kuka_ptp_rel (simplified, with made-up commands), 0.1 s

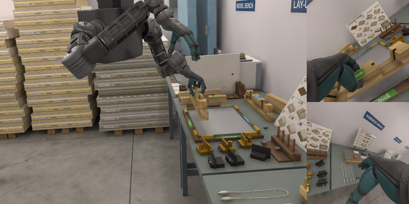R joints 66 47 -39 106 54 -98 39, 581 -258 484, 0 0 -100, 100 0 0, 96, tips 15 -12 123, 21 106 124, 4 106 125, -13 107 122. L joints -8 32 -29 139 -14 -105 72, 359 228 186, 1 0 -100, -78 -63 -1, 24, tips 15 -28 123, 24 -67 125, 7 -67 125, -10 -43 56. Torso joints 500. Base. Camera 1168 -1196 657, -59 75 -30, 80 60 -6

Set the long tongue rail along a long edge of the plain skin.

L: PTP_REL {A1 -0.72, A2 -0.06, A3 -0.94, A4 -1.36, A5 -0.94, A6 1.62, A7 1.13}
L: GRIP(8.8)
